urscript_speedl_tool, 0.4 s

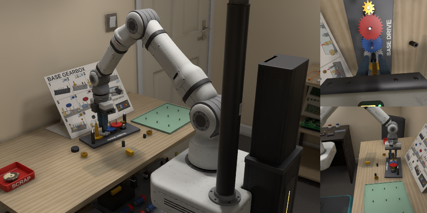R -254 687 1480, 0 100 0, 69 0 -73, 23. Base. Camera 1511, 0 37 93, 100 0 0

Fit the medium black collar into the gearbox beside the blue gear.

speedl(in_tool([0.004, 0.039, -0.106, 0.00, 0.00, 0.00]), a=5)
rq_move(193)
set_base([0.000, 0.000, 0.000])
